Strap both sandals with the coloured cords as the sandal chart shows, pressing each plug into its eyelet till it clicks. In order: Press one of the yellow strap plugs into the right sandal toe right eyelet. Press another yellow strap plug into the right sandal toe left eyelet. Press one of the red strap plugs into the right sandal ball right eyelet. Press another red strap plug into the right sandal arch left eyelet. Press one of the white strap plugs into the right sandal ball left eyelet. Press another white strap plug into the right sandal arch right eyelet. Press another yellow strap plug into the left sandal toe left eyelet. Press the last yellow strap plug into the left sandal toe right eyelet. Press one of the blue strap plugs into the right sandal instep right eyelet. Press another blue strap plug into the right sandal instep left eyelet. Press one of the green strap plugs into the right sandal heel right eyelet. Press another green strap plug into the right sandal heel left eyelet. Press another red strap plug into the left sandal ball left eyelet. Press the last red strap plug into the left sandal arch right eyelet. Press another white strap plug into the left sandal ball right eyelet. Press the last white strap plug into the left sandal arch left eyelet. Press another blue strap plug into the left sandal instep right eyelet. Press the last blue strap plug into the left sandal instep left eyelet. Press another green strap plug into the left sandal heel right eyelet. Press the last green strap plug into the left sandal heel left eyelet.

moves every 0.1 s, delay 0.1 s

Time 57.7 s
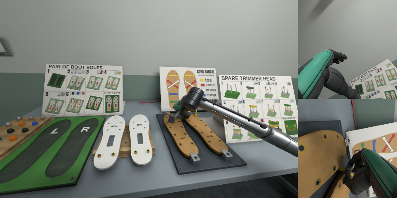C524 R554572365554580527456500590000t517541606i519554608m506543573r490540565l479539559e604549278 L433469302490566574508575434096t515512623i521394624m504394625r487393622l472396602e382513226 E492506

Rt503517489i503484489r500500497l501500497
R500501501t502514491i502487491m500500497r500500497l501501497
R498506503t502510494i502491494m500500497r500500497l501501498
R498509504t501506496i501494496r500500498l500500498
R499507503t500498500i500501499m500500501r500500501l501500500
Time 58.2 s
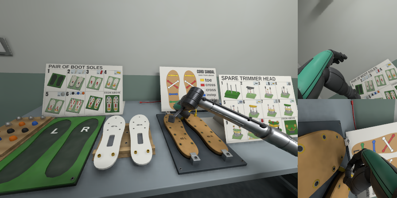C524 R554572365554580527456500590000t517543605i519552607m506544569r490540561l479540555e604550279 L433468302490566574508575434096t515512623i521394624m504394625r487393622l472396602e382513226 E492506

Rt500489502i499511501m500499503l500499503
Rt500485501i498516501m500500505r500500502l500499504
R500502500t500482502m500499503r500500502l500500504
Rt501483503m500500502r500500502l500500502
Rt502486503i500501500m500500502r500500502
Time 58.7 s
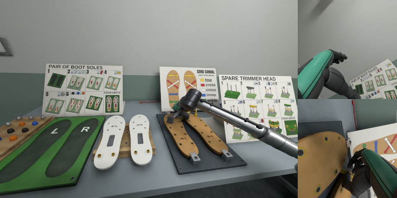C524 R553574366554580527456500590007t516533603i518567608m506543573r490540563l479539558e603550279 L433469302490566574508575434096t515512623i521394624m504394625r487393622l472396602e382513226 E492506

Rt502489503r500500502l500500501
R502500499t502490503
R499493497
R498483496
R498473497501502499500t500498500
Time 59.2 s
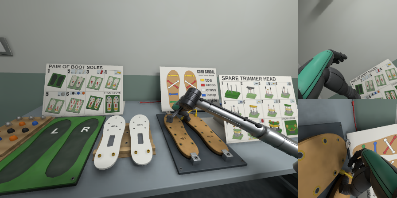C524 R553572366554580526456500590019t518522606i517568608m506543574r491540566l479539560e603550279 L433469302490566574508575434096t515512623i521394624m504394625r487393622l472396602e382513226 E492506

R500467499501505497500t499505499
R504466500502510494500t499507499
R506468501503513492500
R505476501503512493500t500503500
R504485500502509495500
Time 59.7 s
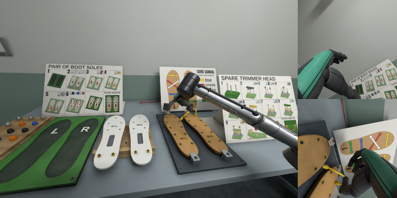C524 R555556365564574520470500595016t517525606i518568608m506543575r491540566l479539560e596543285 L433468302490566574508575434096t515512623i521394624m504394625r487393622l472396602e382513226 E492506

hold
hold
R500499500
hold
R499501500499500500500
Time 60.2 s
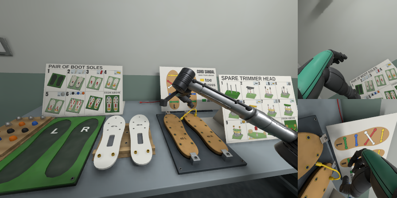C524 R555553365567572517475500597015t517526606i518568608m506543575r491540566l479539560e595542286 L433468302490566574508575434096t515512623i521394624m504394625r487393622l472396602e382513226 E492506

R498506501495499502500
R497512502491499504500e496499502
R496517502487498506500
R494519502485498506500
R494519503485498507500
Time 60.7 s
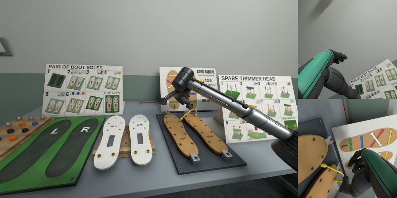C524 R554558366564577510473510596015t517526606i518568608m506543575r491540566l479539560e593542287 L433469302490566574508575434096t515512623i521394624m504394625r487393622l472396602e382513226 E492506

R495517503487498506500
R496514502490498505500
R497510501493499503500
R499504500497499502500
R500501500
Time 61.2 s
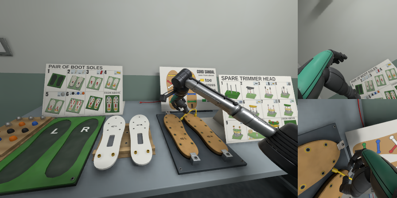C524 R551566366556583495469527591015t517526606i518568608m506543575r491540566l479539560e588544289 L433469302490566574508575434096t515512623i521394624m504394625r487393622l472396602e382513226 E492506

R500500500500500500500
hold
R500499500
R500499500499500500500t500503500i500496500
R501501501496501500500t500504500i500495500
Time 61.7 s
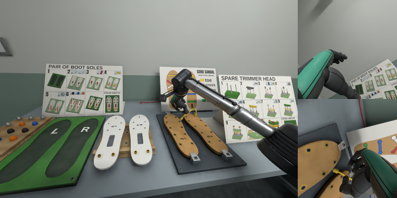C524 R551567366556583494468528591015t517526606i518568608m506543575r491540566l479539560e587544289 L433469302490566574508575434096t515512623i521394624m504394625r487393622l472396602e382513226 E492506

R501504501493503501500
R502506502490504501500t500503500
R502507502488504502500t500500499i500498499m500500499l500500499
R502509501488504501500t500498500i500499500m500501500l500500499
R502512498490503501500t500499500l501500500
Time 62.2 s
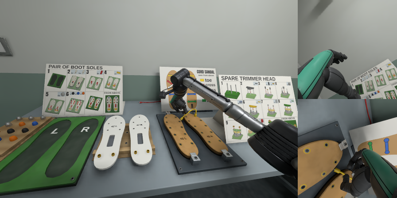C524 R552569367554582480472540587008t517530606i518563608m506543574r491540566l479539560e582543291 L433469302490566574508575434096t515512623i521394624m504394625r487393622l472396602e382513226 E492506

R503513495494502501500t500503500i500497499m500500499r500501499l500500499
R504512495t500502501i500501500m500500501r500500501l500500501
R503507497t500500501m500500501
R503504498500500500500t500500501i500502501m500500501l500500501
R503503499
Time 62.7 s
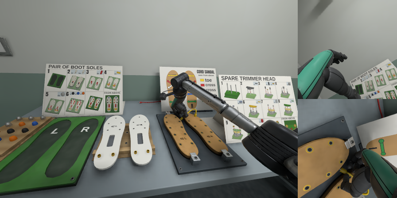C524 R553575365552580470474548584008t517531606i518563607m506543574r491540566l479539560e580545292 L433469302490566574508575434096t515512623i521394624m504394625r487393622l472396602e382513226 E492506

R503503499t500501500
hold
hold
Rt500501500i500499501
Rt500505500i500495501
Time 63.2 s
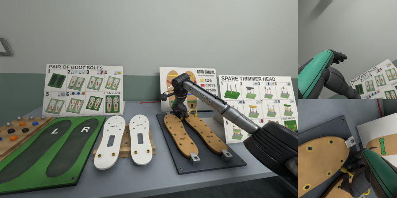C524 R554575365551581471474547584007t518531607i518563608m506543575r491540566l479539560e581545292 L433469302490566574508575434096t515512623i521394624m504394625r487393622l472396602e382514226 E492506

Ri500495500
Ri501494500
Ri501494499
Ri501495500
R502504501t500504500i500495500
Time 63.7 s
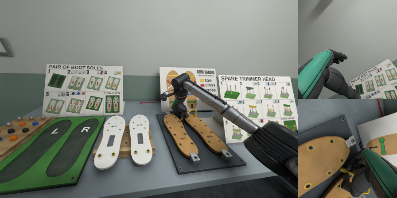C524 R554575365552580470474548584002t517533607i519556608m506543574r491540566l479539560e581545292 L433469302490566574509575435096t515512623i521394624m504394625r487393622l472396602e382514226 E492506

Ri500495499
Rt500501499i500498499
Rt501509496i502492495m500500498r499501498l500500498
Rt502516492i503486490m500500497r500500497l501500497
Rt503520488i504482486m500500497
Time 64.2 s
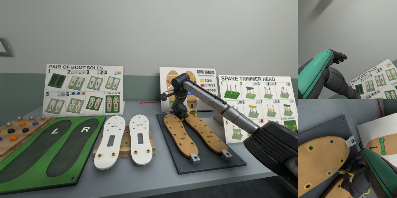C524 R554575365552580470474548584000t517533607i519553609m506543574r490540566l479539560e581545292 L433469302490566574509575435096t515512623i521394624m504394625r487393622l472396602e382514226 E492506

Rt502520488m500500497r500500497l501501497
R502502501m500500497r500500497
R502500501m500500497l500500498
R503496499m500500497r500500497l500500498
R503493497
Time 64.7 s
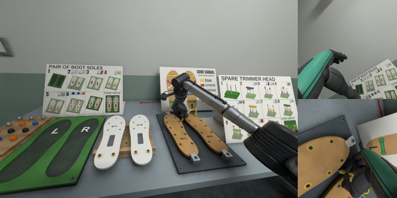C524 R554574364552580470474548584000t517534607i519553609m507543569r490540561l479540555e581545292 L433469302490566574508575434096t515512623i521394624m504394625r487393622l472396602e382514226 E492506

R502492496t503520487m500500497r500500497l500501498
hold
Ri505481486m500500497r500501498l500501498
hold
hold
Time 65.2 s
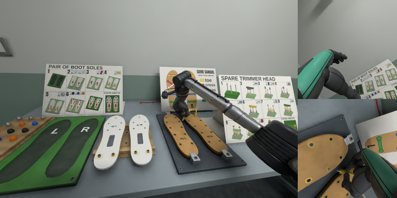C524 R554572363552580470474548584000t517534607i519553609m507544565r491540558l479541553e582544292 L433468302490566574508575435096t515512623i521394624m504394625r487393622l472396602e382513226 E492506

Rt503521487m500501499r499501499l500501499
R500499501501501500500
R500496504503502501500
R499494508506503502500m500501499r500501499
R499495509510504504500
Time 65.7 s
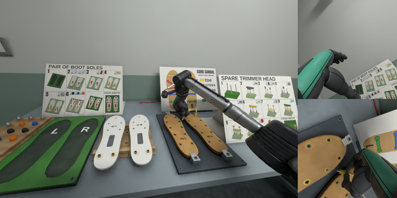C524 R554571364550581471475546586000t517534608i519553609m507544563r490541557l478542551e582544291 L433469302490566574508575434096t515512623i521394624m504394625r487393622l472396602e382513226 E492506

R499497509513506505500e514502495
R499499508515506506500
R499500507515506506500
R499501507514506506500
R499501507514507505500
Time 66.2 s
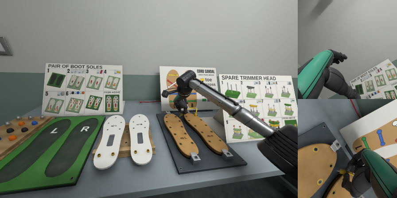C524 R553570369540591487481522596000t517534608i519553609m507545563r490542556l478542551e588545289 L433468302490566574508575434096t515512623i521394624m504394625r487393622l472396602e382513226 E492506

R499503507513506505500
R499505506512505505500
R500508504508504503500
R500508502505502502500
R500505500502501501500
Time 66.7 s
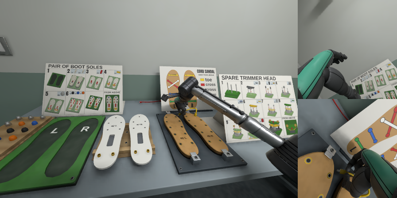C524 R553573373533594502490501599000t517534608i519553609m507545563r490542556l478542551e593550286 L433468302490566574508575434096t515512623i521394624m504394625r487393622l472396602e382513226 E492506

hold
R499501500
hold
Ri504481486r500501500
Rt502512493i502492493m500500502r500499502l501499502
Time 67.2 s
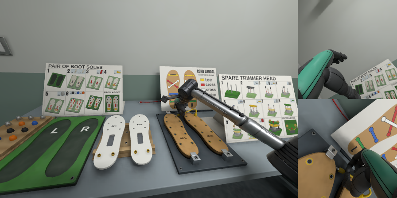C524 R552574373532595503490500600000t517536607i519550608m507545562r490542556l478542551e593551285 L433468302490566574508575434096t515512623i521394624m504394625r487393622l472396602e382513226 E492506

Rt501502497i500504498m500500505r500498506l501497504
Rt500496500i498511500m500499510l501498507
Rt500494501i498512501
Rt500494502r500500502l500500504
Ri499503500m499499503r500500502
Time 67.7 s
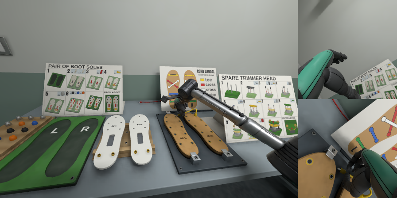C524 R552574373532595503490500600005t517533606i518561608m507544572r490540562l479540558e593551285 L433468302490566574508575434096t515512623i521394624m504394625r487393622l472396602e382513226 E492506

Rm499500502r500500502
Rt500496500i500503500m500500501r500500502
Rt499494500i499505500r500500502
Rt500495500r500500502
hold
R501498499i500501500
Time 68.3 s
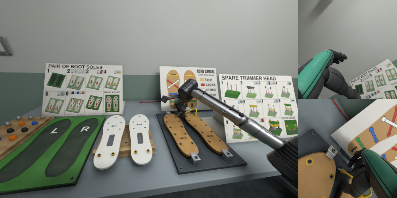C524 R552574373532595503490500600014t517527607i517567608m507544574r490540565l479540559e593551285 L433468302490566574508575434096t515512623i521394624m504394625r487393622l472396602e382513226 E492506

R501494500
R500489500
R498486500
R498485499
R498486499
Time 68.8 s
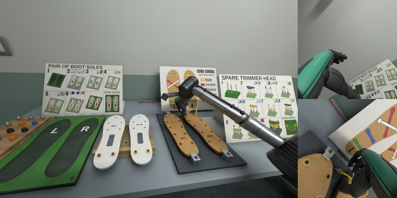C524 R552570373532595503490500600015t517526607i517568608m507544574r490540566l479540559e593549286 L433468302490566574508575434096t515512623i521394624m504394625r487393622l472396602e382513226 E492506

R499489500
R499494500
hold
hold
R500504499500501501500t500501500i500499500
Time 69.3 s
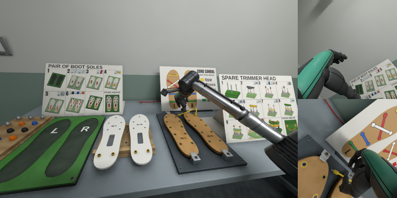C524 R552566373532595503490500600015t517526607i517568608m507544574r490540566l479540559e592548287 L433468302490566574508575434096t515512623i521394624m504394625r487393622l472396602e382513226 E492506

R500509499500502502500t500503500
R501515499500502503500t500505498i501495498m500500499r500500499
R502517498500502503500t500502500i500498500m499500500r499500500
R504515498500502502500t500501499i500498499r499500500
R505511499500501501500t501506498i501493498m500500498r500500498l500500499
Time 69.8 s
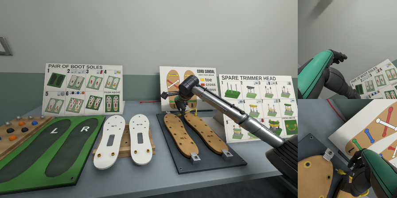C524 R552572372529596502493500600010t517530606i518565607m506544573r490540566l479540559e593550285 L433468302490566574508575434096t515512623i521394624m504394625r487393622l472396602e382513226 E492506

R504508500t500501500i500498500m500500501r501500500l500499501
R502505500t500503499i500496499m501500500r501500499l500500499
R502504500t500508497i501492497m500500497r500501498l500500497e503498498
R503505500t500499501i500501501m500500501r500500501l500500501
Rt500502502i500498502
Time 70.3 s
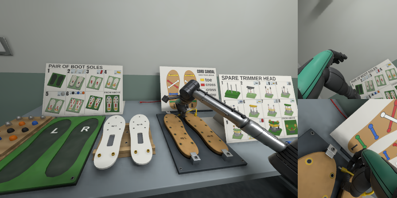C524 R553575372528596502494500600003t518533605i518560606m507544573r490540564l478539558e595552285 L433468302490566574508575434096t515512623i521394624m504394625r487393622l472396602e382513226 E492506

Rt500499501i500501502l501500502
Rt500507497i501492497m500500498r500500498l501501498
Rt501515492i503485492m500500497r500500497
Rt501518491i503485491m500500497l501500497
Ri503485491m500500497r500500497l500500498
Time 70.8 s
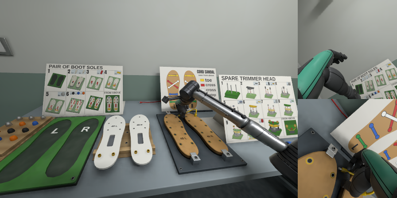C524 R553576373528596501494500600000t519535605i519556606m506543572r490540564l479540558e595552285 L433469302490566574509575434096t515512623i521394624m504394625r487393622l472396602e382513226 E492506

R503501501t501518490m500500497r500500497l500500498
R503498502i503484490m500500497l500500498
R503495500i503484489m500500497r500500497l500501498
R503492497m500500497l500501498
R502492495t501516491i503485489m500500497r500501497l500501498
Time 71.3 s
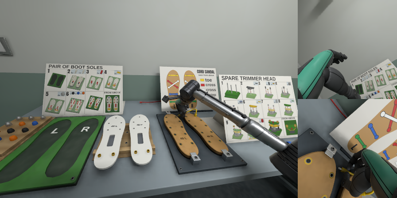C524 R554575372528596501494500600000t519536606i519557608m506544567r491540560l479540554e595551284 L433468302490566574508575434096t515512623i521394624m504394625r487393622l472396602e382513226 E492506

R500494496t500511494i502489492m500500497l500501498
R499498498t500507496i501492495m500500497r499501498l500501498
Rm500501498r499501498l500501498
hold
Rm500501499r500502499
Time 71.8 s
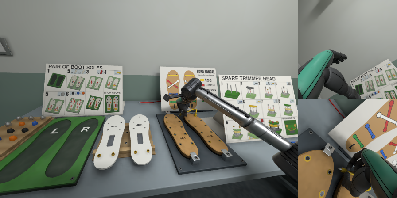C524 R554573371528596502494500600000t518536606i518556608m506544563r490541556l478542551e596551284 L433468302490566574508575434096t515512623i521394624m504394625r487393622l472396602e382513226 E492506

R500500500
R500505503
R499509505t500506497i501494496
R499508504t500502499i500498499
Rt500499500i500501500r500499500
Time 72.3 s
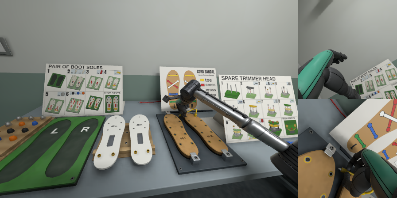C524 R553575373528596501494500600000t517536606i519556608m506545562r490543556l478542551e595551285 L433468302490566574508575434096t515512623i521394624m504394625r487393622l472396602e382513226 E492506

Rt501499500i500502500
Rt501498500i500503500
Rt501496501i500503500
Rt501493500i499507500m500499502r500500501l500499501
Rt500488501i498509500m500499506r500500504
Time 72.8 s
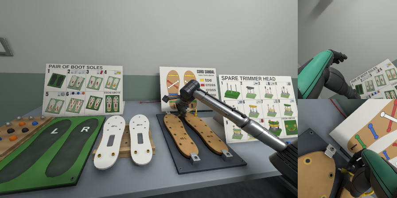C524 R553575373528596501494500600002t517535605i518560608m506545562r490542556l478542551e595551285 L433469302490566574508575434096t515512623i521394624m504394625r487393622l472396602e382513226 E492506

Rt500488501r500499504l500499504
Rt499488502m500500506r500499507l501497505
R503500499t499491501i500501500m500500506l501498506
R502492499t498493501m500500506
R500484499r500500502l500501503
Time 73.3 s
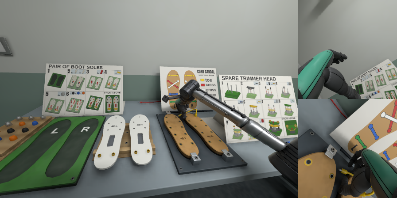C524 R553575373528596501494501600019t519522606i517568608m506543571r490541564l479539557e594551285 L433469302490566574508575434096t515512623i521394624m504394625r487393622l472396602e382513226 E492506

R500484499t498500500r500500502l500500502
R500490500t500506499
Rt501507499
Rt501505500
hold
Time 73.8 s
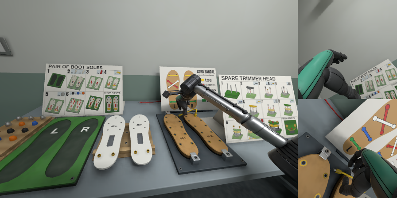C524 R553570373528596502494500600016t517524606i517568608m506544574r490541566l478539560e594549285 L433468302490566574508575434096t515512623i521394624m504394625r487393622l472396602e382513226 E492506

hold
R501503499500497501500i500497500
R502506499500495501500t500503500i500495500
R504508499500494501500t500503500
R504507500500494501500t500504500i500497500
R503506500t500503500
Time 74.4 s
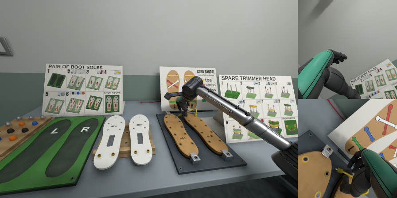C524 R554572373527596503488500599012t517527606i518564608m506544574r490541566l478539560e596551284 L433468302490566574508575434096t515512623i521394624m504394625r487393622l472396602e382513226 E492506

R502504500t500501499i501497499
R502504500t500499500i500500499
R502504500t500500499i500499499
R502504500t500501500i499501500
Rt500501501i500498500
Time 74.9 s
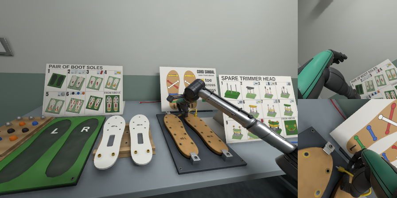C524 R555574373526596504485500599008t517530605i518562607m506544574r490541566l478539560e597552283 L433468302490566574508575435096t515512623i521394624m504394625r487393622l472396602e382513226 E492506

R502503501t500503502i500496501
Rt500504502
Ri501495500
Rt500504501i501495500
Ri501495500
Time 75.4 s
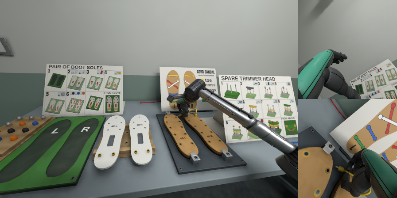C524 R555574373526596504485500599002t518534606i519557608m506544574r490541566l478539560e597552283 L433469302490566574508575435096t515512623i521394624m504394625r487393622l472396602e382514226 E492506

Rt500503501i501495500
Ri500496499
Rt500503501i501495499
Rt500503500i501495498
Rt500504500
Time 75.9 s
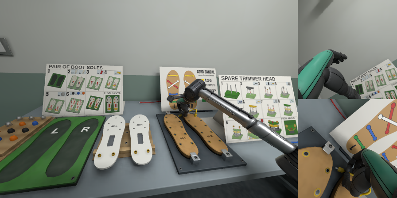C524 R555574373526596504485500599000t518537606i520550608m506544574r490541566l478539560e597552283 L433468302490566574508575435096t515512623i521394624m504394625r487393622l472396602e382513226 E492506

R501501501t500504500i500498499
R501498500t500504500
R501495498t500505500
R502492495t500505499
R501493495t500506499
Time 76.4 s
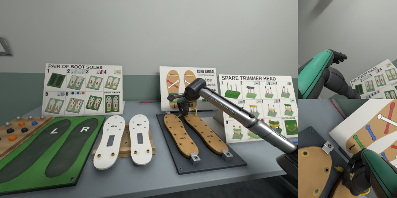C524 R555573372526596504485500599000t517539607i520550608m506544574r490541566l478539560e597551283 L433468302490566574508575434096t515512623i521394624m504394625r487393622l472396602e382513226 E492506

R500496498t500506499
hold
Rt501502498i500499499
Rm500500499r500500499l500500499
hold
Rt501503498i501498498m500500498r500500498l501500498
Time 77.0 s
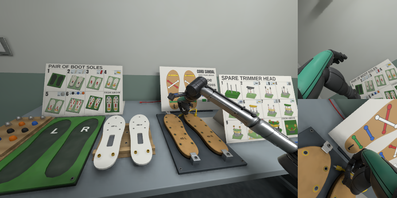C524 R555571371526596504485500599000t517540607i519552608m506544574r490541565l478539559e598551283 L433468302490566574508575434096t515512623i521394624m504394625r487393622l472396602e382513226 E492506

R500499501498500500500t500501498i500500498l501501499
R499497502496502500500t500494501i499508500m499500500r499500500l500501500
R497494504494504499500t500487501i498515500m500500502r500500502l500500501
R496492506492505499500t500486501i498515501l500500502
R496492506491504499500t500489500i498510500
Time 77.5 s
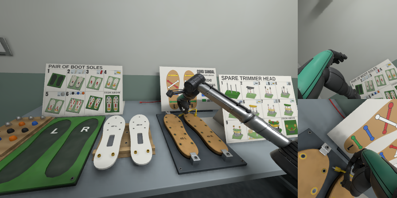C524 R555570372527596497489507599005t517533608i518562608m506544574r490541565l479539559e595549285 L433468302490566574508575434096t515512623i521394624m504394625r487393622l472396602e382513226 E492506

R497494504493504499500t500495500i499504500
R499496502t500498499
R500498500499501499500t500500499
Ri500499500
R500500500
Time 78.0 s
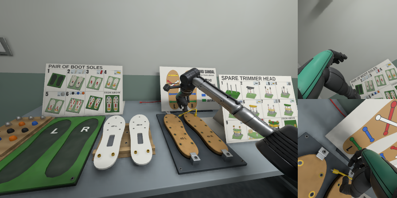C524 R554568373528595487493515599016t517525607i517569608m506544574r490541566l479539560e587546289 L433468302490566574508575434096t515512623i521394624m504394625r487393622l472396602e382513226 E492506

hold
R500501500497500500500t500505500i500495500
R499504500493500500500
R497507500489500499500i501495500
R497511501485500499500t500502500i500496500
R499513500486500499500
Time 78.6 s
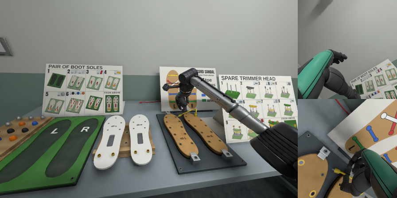C524 R553569373528594479493524597009t517530607i518564608m506544574r490541566l479539560e583544291 L433468302490566574508575434096t515512623i521394624m504394625r487393622l472396602e382513226 E492506

R502514497490500499500t500502500i500499500
R504511496495500499500t500499499i500498499
R504507497498500500500t501502498i501496498m500500498r500500499l500500498
R503504498t500499500i500499500m499500500r500499500l500499500
R502503498t500502499i500498499m500500499r500500499l500500499
